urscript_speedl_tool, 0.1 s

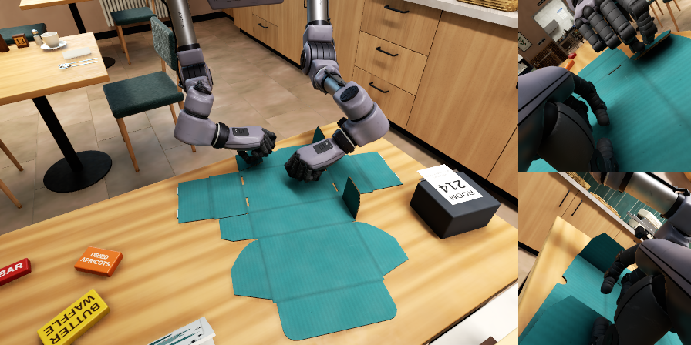R -8 539 690, 43 90 8, 88 -43 18, 16, tips 15 25 108, 23 67 110, 5 43 75, -11 40 66, -27 37 60. L 86 560 609, -28 96 -8, 94 29 20, 6, tips 16 -31 105, 22 -61 109, 5 -44 74, -11 -40 66, -27 -38 60. Base. Camera 567, -3 66 75, 100 4 0

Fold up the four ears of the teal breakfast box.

speedl(in_tool([-0.056, 0.002, -0.204, 0.31, -0.33, 0.04]), a=5) # right
rq_move(214) # right
set_thumb([0.000, 0.000, 0.000]) # right
set_index([0.000, 0.000, 0.000]) # right
set_middle([0.000, 0.000, 0.000]) # right
set_ring([0.000, 0.000, 0.000]) # right
set_little([0.000, 0.000, 0.000]) # right
speedl(in_tool([0.000, 0.000, 0.000, 0.00, 0.00, 0.00]), a=5) # left
rq_move(218) # left
set_thumb([0.000, 0.000, 0.000]) # left
set_index([0.000, 0.000, 0.000]) # left
set_middle([0.000, 0.000, 0.000]) # left
set_ring([0.000, 0.000, 0.000]) # left
set_little([0.000, 0.000, 0.000]) # left
set_base([0.000, 0.000, 0.00])
